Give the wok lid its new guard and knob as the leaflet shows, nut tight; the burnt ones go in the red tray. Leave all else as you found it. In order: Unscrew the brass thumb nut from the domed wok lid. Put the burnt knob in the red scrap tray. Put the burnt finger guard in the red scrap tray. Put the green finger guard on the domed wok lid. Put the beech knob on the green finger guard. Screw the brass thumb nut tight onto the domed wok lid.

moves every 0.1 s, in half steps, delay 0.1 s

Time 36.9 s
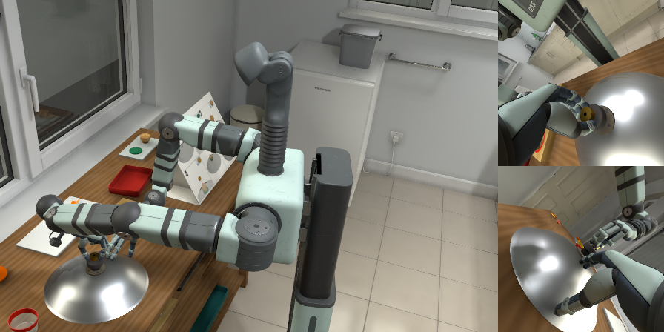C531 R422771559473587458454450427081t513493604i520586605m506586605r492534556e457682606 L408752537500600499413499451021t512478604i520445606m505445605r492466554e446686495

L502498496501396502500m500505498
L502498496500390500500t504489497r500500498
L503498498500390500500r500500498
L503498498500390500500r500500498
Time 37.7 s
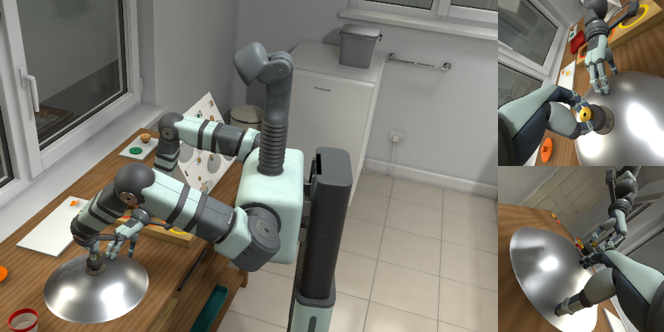C531 R422771559473587458454450427081t513493604i520586605m506586605r492534556e457682606 L408752537500600500539500408020t511478604i521445606m505445605r492466549e453655484

L504498499499392503500t505490498r500499499
L504498499498392501500
L504498499498394501500
L503496501499400503500i498509497r500499499
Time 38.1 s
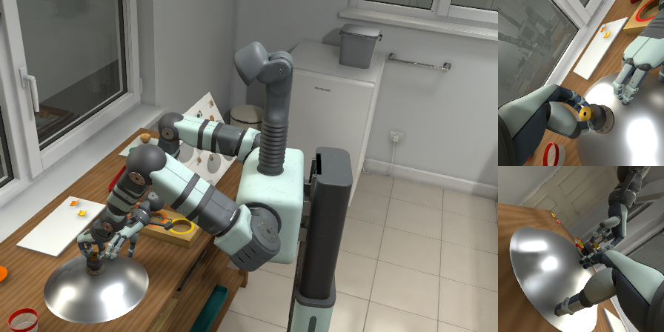C531 R422771559473587458454450427081t513493604i520586605m506586605r492534556e457682606 L409752537500600500593500462020t512477604i521444606m505444605r492465548e458648493

Rm499483502 L504496502499412503500t503493499i498507498m500505499e510522571
L503496501501448502500t501498500i499502500m500502500
L503498501500486500500t499500500i501500500m500499500r500501501
L502500499500532500500t500501500i501500500
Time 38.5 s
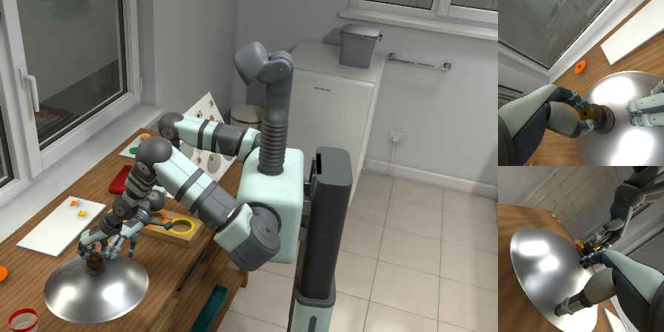C531 R422771559473587458454450427081t513493604i520586605m505586605r492534556e457682606 L409752537500600500599500511022t513478604i521443606m505443606r492465547e460650506

Rm499482501 L502500499499568498500i500500499m500499499
L502500499501590497500t500501500i500499500
L502502499501602497500t500503500i499497500m500498500
L501502497502608499500t500507500i499492500m500494500r500500502
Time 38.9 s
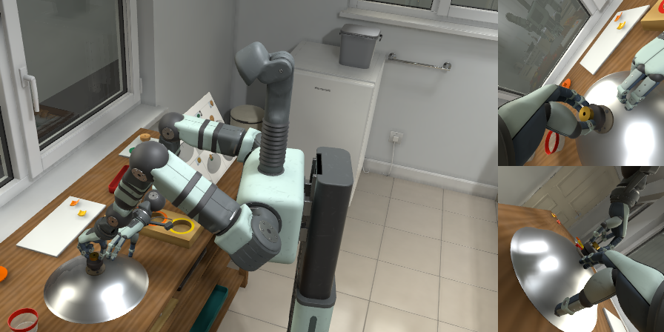C531 R422771559473587458454450427081t513493604i520586605m505586606r492534556e457682606 L409752538500600500592500461025t512479604i521442606m505441606r492466548e459648497

L499500498502608499500i499493499m500493499r500500504
L499500498502610499500t500504500i499496499m500496499r500501505
L499500498502608499500i500500499m500499500r500500505
L499502498502608499500i500501500m500501500r500500503
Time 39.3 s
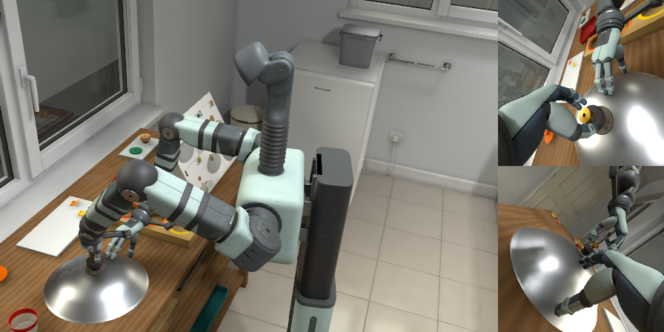C531 R422771559473587458454450427081t513493604i520586605m505586605r492534556e457682606 L409752537500600500528500404037t512485604i520436605m505435605r492466553e453655483

L499502498502608499500r500500502
L500500500501608497500
Rm500482500 L502500499499610498500
L502502499500608500500
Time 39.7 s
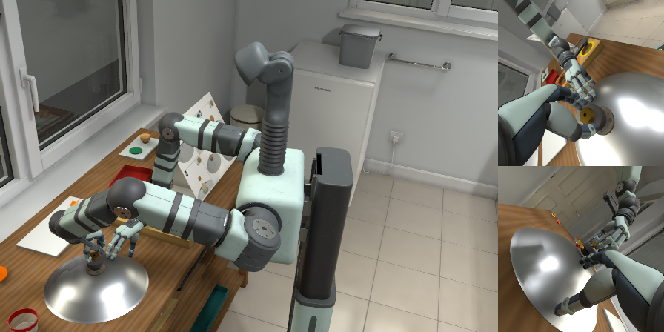C531 R422771559473587458454450427081t513493604i520586605m505586605r492534556e457682606 L409752537500600500460500408036t512485604i520436605m505436605r492466555e449665485

L502502499502606499500t500499500i500502500m500501500
L501500497499598498500t500495500i500506500m500504500e500608556
L501500497499586498500
L503498501499552498500i500506500m500504500
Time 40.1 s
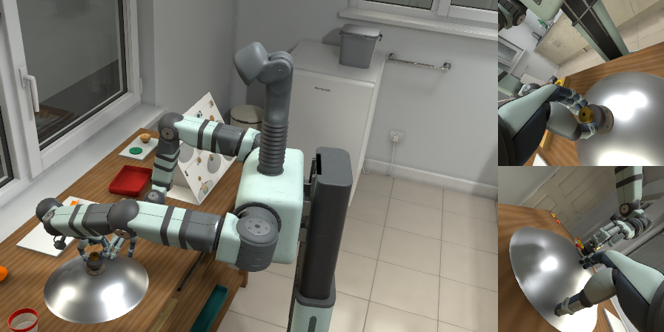C531 R422771559473587458454450427080t513493604i520586605m505585605r492534556e457682606 L408752536499600500408499460031t512483604i520440606m505438605r492466555e446686495

L504498499t500496500i500506500m500504500
Rm499483501 Li500506500m500504500
Lt500501500i500506500m500504500
Li500501499m500504500
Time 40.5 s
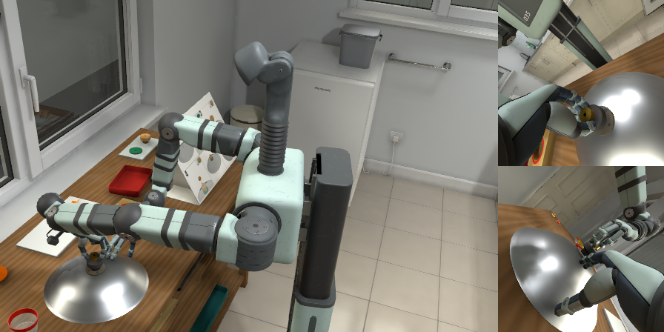C531 R422771559473587459454450427081t513493604i520586605m505586605r492534556e457682606 L409752537500600500403500474023t512481604i521446606m505444605r492466555e447693500

Lm500504500
L501500497500480500500i499500499m500504500
L501500497500448500500t501496500i499504500m500501500
L501498497500418500500t501491499i499506499m500502499r500500498
L502498499501400502500t501488497i499508498m500504497
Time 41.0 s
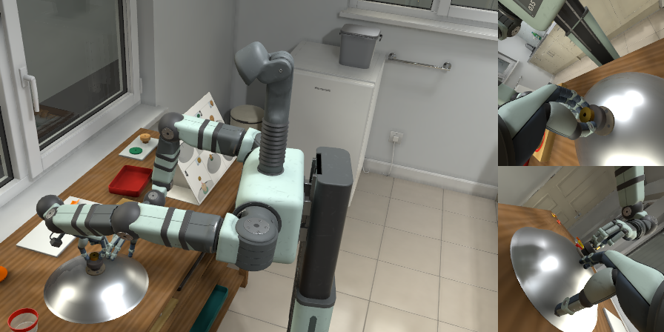C531 R422771559473587458454450427081t513493604i520586605m505586605r492534556e457682606 L409752537500600500409500458023t512481604i520445605m505445606r492466555e446689496

L502498499501392502500r500500497
L502498499500390500500t502488497i499508498m500506498e523398463
Rm500483501 L500498500500392500500r500500498
Rm500482502 L502496499498392501500r500500498
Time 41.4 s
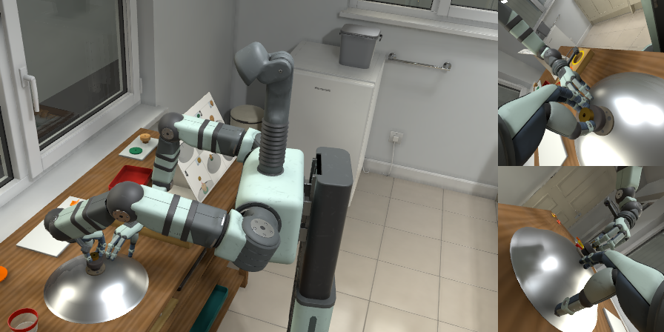C531 R422771559473587458454450427081t513493604i520586605m505586605r492534556e457682606 L409752537500600500471500404020t511479604i521447605m505446605r492466552e449663485

L501498497498392501500r500500498
L502498499498390501500
L502498499499392503500t504489498i498508498r500500498
L502498499499392503500e523466537
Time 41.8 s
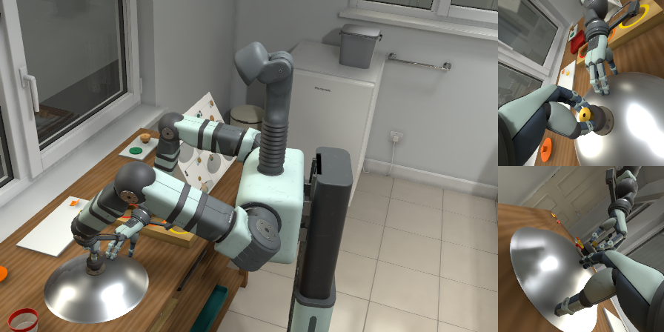C531 R422771559473587458454450427081t513493604i520586605m506586605r492534556e457682606 L409752538500600500539500408020t511479604i521447606m505445605r492466550e454653485

L502498499498390501500
L502498499498390501500r500499498
L502496499499398503500
L502496499499406503500
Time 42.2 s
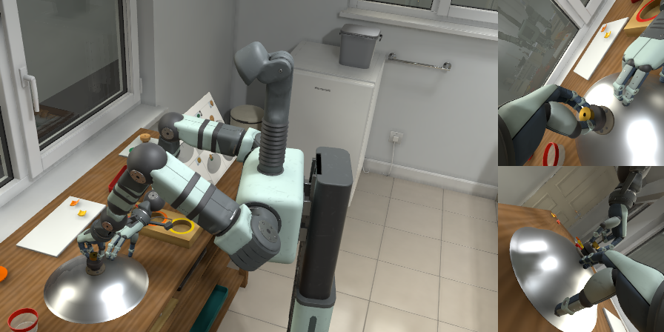C531 R422771559473587458454450427081t513493604i520586605m506586606r492534556e457682606 L409752538500600500593500463020t512478604i521446606m505445605r492466548e459648496

Rm499482501 L502498499500430500500t501495499i499505499m500503499e504524553
L502498499500466500500t499500500i500501500m500499500r500501501
L503498498500510500500t500501500i500499500
L503498498499552498500m500499500
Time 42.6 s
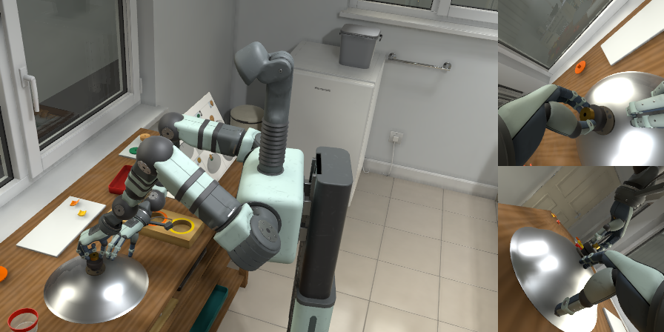C531 R422771559473587458454450427081t513493604i520586605m506586606r492534556e457682606 L409752538499600500599501510022t512479605i521445607m505444606r492466548e461650506

Rm499482500 L502500499501582497500t500501500i500500499
L502502499501598497500t500502500i499500500m500499500
L502502499501604497500t500505500i499496499m500496499
L502502499502608499500t500507500i499490499m500492499r500500504
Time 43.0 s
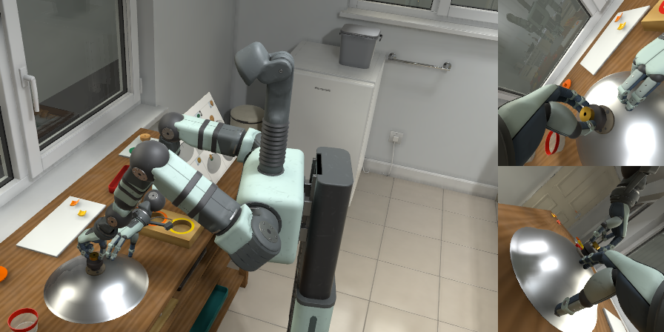C531 R422771559473587458454450427080t513493604i520586605m505585605r492534556e457682606 L409752537500600500592500461024t512480605i521443606m505442606r492466548e459648495

L500500500502608499500t500505500i499491498m500492499
L499500498502608499500t500502500i499496499m500497500r500500505
L499502498502608499500r500500504
Rm500483501 L499502498501608497500m500502500
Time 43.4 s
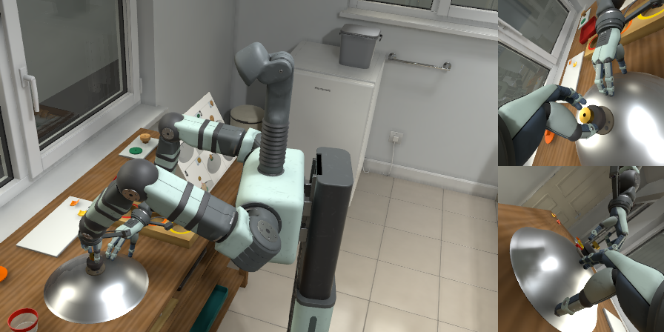C531 R422771559473587459454450427080t513493604i520586605m505585605r492534556e457682606 L409751537499600500537500407038t512485605i520435605m505434605r492466552e454653483

L500502500501608497500i500501501
L500500500502608499500
L502500499502608499500
L502502499499608498500
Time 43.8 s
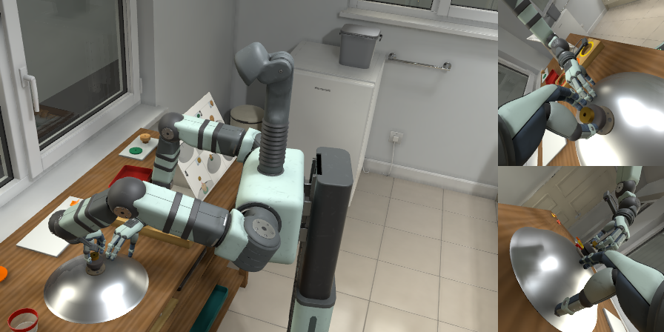C531 R422771559473587459454450427080t513493604i520586605m505585605r492534556e457682606 L408752537499600501451500413037t512485605i520436606m505436605r492466555e447673488

L502502499499602498500t500496500i500504500m500503500e490612553
L501500497500594500500t500495500i500506500m500505500
L502498499500568500500t500495500i500506500
L503498501499532498500t500495500i500507500m500505500
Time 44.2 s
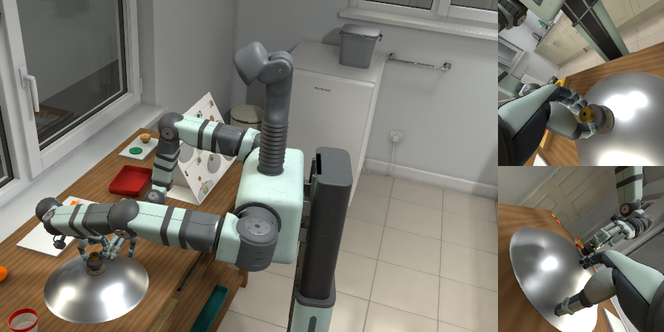C531 R422771559473587458454450427080t513493604i520586605m505586605r492534556e457682606 L408752537499600501408500461031t512483605i520439606m505439605r492466555e446689497

Lt500496500i500507500m500505500
Lt500495500i500507499m500505500
Lt500501500i500501499m500505500
L502500496498480501500t501496499i500504499m500501500
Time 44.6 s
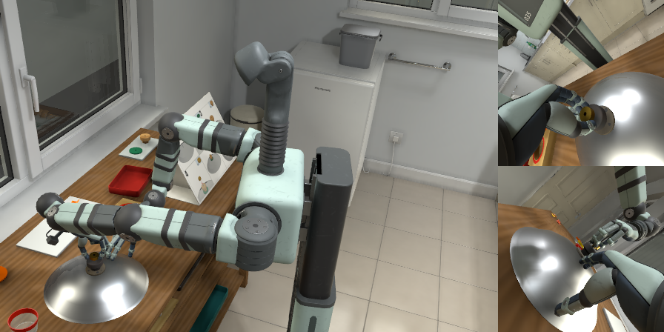C531 R422771559473587459454450427081t513493604i520586605m505586605r492534556e457682606 L408752537500600500403500474022t512479605i520445606m505444605r492466555e447694501

L502500496498448501500t501491498i499506499m500502499r500500499
L502500496500418500500t501487497i499508498m500503498r500500497
L501498497501400502500i499508498m500505498
L502498499501392502500t503487497i499508498
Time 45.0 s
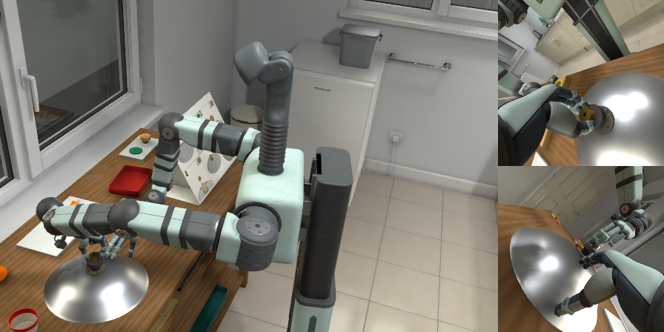C531 R422771559473587458454450427081t513493604i520586605m505586605r492534556e457682606 L408752537500600499417499444021t511478605i520446606m505445605r492466554e445684493

L502498499500390500500m500505498r500500498
L501498497500390500500r500500498e528410466
L501498497500390500500t504487497r500500498
L502498496499392503500
